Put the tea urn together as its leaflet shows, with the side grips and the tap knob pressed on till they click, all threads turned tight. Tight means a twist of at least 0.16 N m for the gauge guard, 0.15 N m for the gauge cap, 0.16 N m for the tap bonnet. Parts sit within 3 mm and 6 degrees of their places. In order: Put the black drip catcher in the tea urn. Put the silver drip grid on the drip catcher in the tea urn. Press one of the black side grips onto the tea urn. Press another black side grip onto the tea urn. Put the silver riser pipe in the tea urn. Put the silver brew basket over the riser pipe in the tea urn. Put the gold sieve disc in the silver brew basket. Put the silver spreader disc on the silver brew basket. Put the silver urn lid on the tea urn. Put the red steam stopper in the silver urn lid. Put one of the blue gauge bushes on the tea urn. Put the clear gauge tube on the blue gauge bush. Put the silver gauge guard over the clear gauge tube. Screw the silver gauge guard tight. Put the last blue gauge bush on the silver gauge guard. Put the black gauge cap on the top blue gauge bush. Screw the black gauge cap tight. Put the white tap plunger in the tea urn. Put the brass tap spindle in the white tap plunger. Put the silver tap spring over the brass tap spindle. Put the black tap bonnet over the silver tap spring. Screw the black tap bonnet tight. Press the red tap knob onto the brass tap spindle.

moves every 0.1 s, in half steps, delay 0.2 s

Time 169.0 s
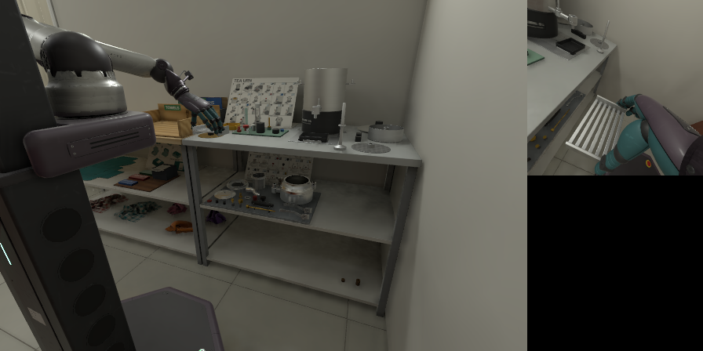C522 R447543476510597520592498462096t515485622i521609623m504608625r487603622l472600604e337470440

B530482499
B540476499
B547472499
B551470499
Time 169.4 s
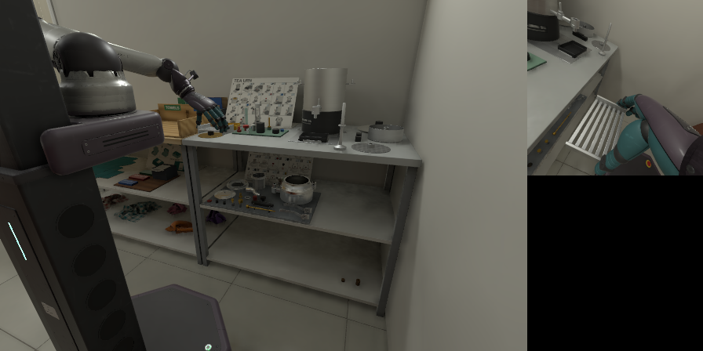C522 R453543481510597520592498461096t515485622i521609623m504608625r487603622l472600604e343470445

B551470499
B547473499
B540477499
B530482499
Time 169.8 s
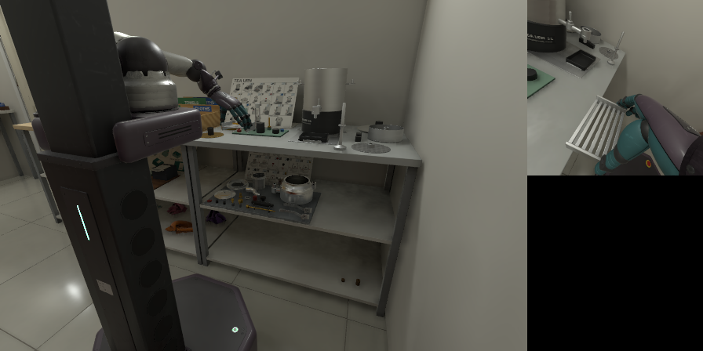C522 R474543496510597520592498461096t515485622i521609623m504608625r487603622l472600604e364470460

B519489499
hold
hold
hold
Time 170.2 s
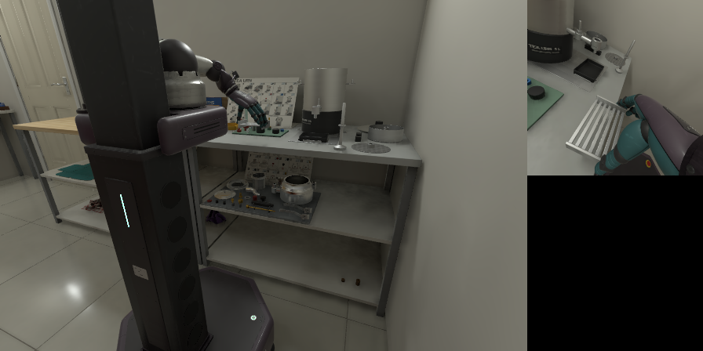C522 R487543506510597520592498461096t515485622i521609623m504608625r487603622l472600604e376470470

hold
hold
hold
hold
